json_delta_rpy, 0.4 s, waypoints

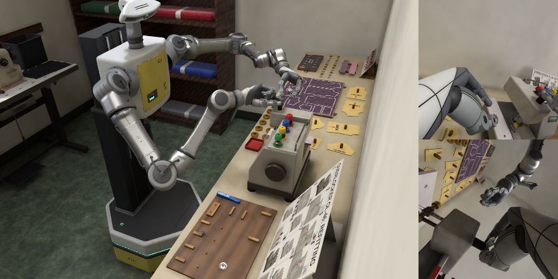R 678 1 281, 99 8 -7, -7 100 5, 2, tips 17 38 134, 17 64 135, 7 49 68, -11 42 63. L 669 163 229, -1 -87 -50, -100 1 0, 8, tips 16 -33 134, 17 -68 135, 7 -47 80, -11 -43 71. Base. Camera 949 -1158 894, -37 75 -55, 91 42 -4

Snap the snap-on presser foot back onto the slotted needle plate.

{"right": {"position": {"x": -50.6, "y": 0.2, "z": -5.7}, "rotation": {"roll": -0.4, "pitch": -0.4, "yaw": 0.3}, "grip": 0.00, "thumb": {"thumb_x": 1.0, "thumb_y": 16.7, "thumb_z": -6.1}, "index": {"index_x": 2.4, "index_y": -15.8, "index_z": -5.6}, "middle": {"middle_x": 0.0, "middle_y": -0.4, "middle_z": 0.0}, "ring": {"ring_x": 0.0, "ring_y": 0.2, "ring_z": -0.2}}, "left": {"position": {"x": -0.2, "y": -0.9, "z": -0.1}, "thumb": {"thumb_x": -0.2, "thumb_y": 1.4, "thumb_z": 0.0}, "index": {"index_x": -0.2, "index_y": 0.2, "index_z": 0.0}, "middle": {"middle_x": -0.1, "middle_y": -0.1, "middle_z": 0.2}, "ring": {"ring_x": 0.0, "ring_y": 0.3, "ring_z": 0.0}}}
